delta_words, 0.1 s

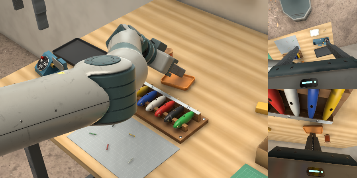R 67 734 1018, 51 71 48, -68 -1 73, 3. L -296 501 976, 0 100 0, -59 0 81, 128. Camera 770, -5 61 79, 100 8 0

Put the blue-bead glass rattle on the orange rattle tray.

R left 6 down 11 near 7 open 1 L right 0 tipaway 0
